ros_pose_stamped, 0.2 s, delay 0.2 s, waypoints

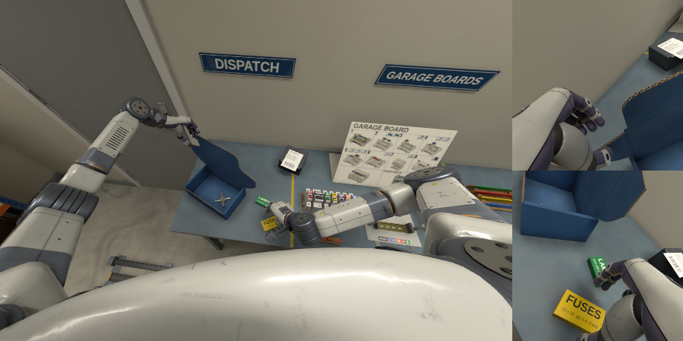R 320 -108 67, -3 12 -99, 97 23 0, 71, tips 15 4 125, 24 90 125, 6 90 125, -10 40 66, -22 39 59. L 647 186 231, -20 -23 -95, -75 67 0, 30, tips 15 -24 124, 21 -69 126, 4 -69 125, -12 -69 122, -28 -72 109. Base. Head -8 57. Camera 119 -9 760, 54 -7 -84, -13 -99 0
right_pose: {position: {x: 0.3203, y: -0.1075, z: 0.0670}, orientation: {x: -0.620, y: -0.782, z: -0.037, w: 0.047}}
right_gripper: {position: 0.0711}
right_thumb: {thumb_x: 0.0155, thumb_y: 0.0039, thumb_z: 0.1246}
right_index: {index_x: 0.0235, index_y: 0.0899, index_z: 0.1255}
right_middle: {middle_x: 0.0064, middle_y: 0.0900, middle_z: 0.1253}
right_ring: {ring_x: -0.0101, ring_y: 0.0399, ring_z: 0.0657}
right_little: {little_x: -0.0217, little_y: 0.0389, little_z: 0.0593}
left_pose: {position: {x: 0.6469, y: 0.1857, z: 0.2311}, orientation: {x: 0.404, y: -0.902, z: 0.065, w: 0.141}}
left_gripper: {position: 0.0301}
left_thumb: {thumb_x: 0.0149, thumb_y: -0.0242, thumb_z: 0.1242}
left_index: {index_x: 0.0209, index_y: -0.0692, index_z: 0.1256}
left_middle: {middle_x: 0.0045, middle_y: -0.0694, middle_z: 0.1254}
left_ring: {ring_x: -0.0123, ring_y: -0.0694, ring_z: 0.1215}
left_little: {little_x: -0.0275, little_y: -0.0718, little_z: 0.1090}
base: {forward: 0.0000, left: 0.0000, turn_left: 0.000}
head: {pan: -0.131, tilt: 0.992}

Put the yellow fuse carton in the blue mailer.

right_pose: {position: {x: 0.3212, y: -0.1067, z: 0.0597}, orientation: {x: -0.616, y: -0.786, z: -0.035, w: 0.045}}
right_gripper: {position: 0.0629}
right_thumb: {thumb_x: 0.0154, thumb_y: 0.0079, thumb_z: 0.1246}
right_index: {index_x: 0.0235, index_y: 0.0849, index_z: 0.1255}
right_middle: {middle_x: 0.0064, middle_y: 0.0850, middle_z: 0.1253}
right_ring: {ring_x: -0.0104, ring_y: 0.0400, ring_z: 0.0655}
right_little: {little_x: -0.0214, little_y: 0.0389, little_z: 0.0595}
left_pose: {position: {x: 0.6471, y: 0.1862, z: 0.2321}, orientation: {x: 0.410, y: -0.899, z: 0.064, w: 0.141}}
left_gripper: {position: 0.0304}
left_thumb: {thumb_x: 0.0149, thumb_y: -0.0241, thumb_z: 0.1247}
left_index: {index_x: 0.0209, index_y: -0.0690, index_z: 0.1255}
left_middle: {middle_x: 0.0045, middle_y: -0.0688, middle_z: 0.1253}
left_ring: {ring_x: -0.0123, ring_y: -0.0696, ring_z: 0.1216}
left_little: {little_x: -0.0273, little_y: -0.0717, little_z: 0.1089}
base: {forward: 0.0002, left: 0.0007, turn_left: 0.001}
head: {pan: -0.129, tilt: 0.991}
